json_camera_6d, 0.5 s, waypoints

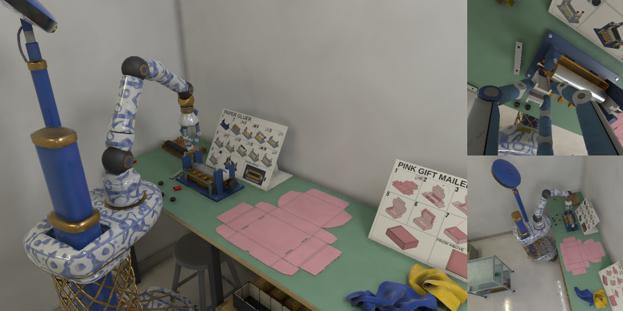R -202 -63 1866, 5 90 43, 68 28 -67, 22, tips 0 -29 147, 13 7 149, -12 7 149. Base. Camera 915, -6 -90 -43
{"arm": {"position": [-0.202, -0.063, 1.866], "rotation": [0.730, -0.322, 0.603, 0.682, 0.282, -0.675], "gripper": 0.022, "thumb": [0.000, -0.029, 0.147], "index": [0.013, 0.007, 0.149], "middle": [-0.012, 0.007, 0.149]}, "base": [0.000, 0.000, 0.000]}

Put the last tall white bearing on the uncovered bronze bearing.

{"arm": {"position": [-0.194, -0.050, 1.870], "rotation": [0.731, -0.324, 0.601, 0.681, 0.279, -0.678], "gripper": 0.008, "thumb": [0.000, -0.024, 0.145], "index": [0.011, 0.004, 0.148], "middle": [-0.010, 0.003, 0.147]}, "base": [0.000, 0.000, 0.000]}
